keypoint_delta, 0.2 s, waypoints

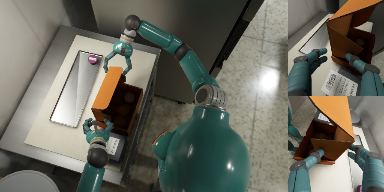R -127 982 537, -36 62 -70, -93 -30 21, 60, tips 0 -39 146, 12 38 147, -12 38 147. L -189 991 297, -16 64 75, 99 8 14, 46, tips 0 33 145, 12 -30 147, -12 -30 147. Base. Camera 1186, 1 92 39, 100 -1 0

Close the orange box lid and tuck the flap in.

R499501499506501499497498499t500500500i500499500m500499500 L488500505528502497507491516t500507500i500495500m500495500 B500500500
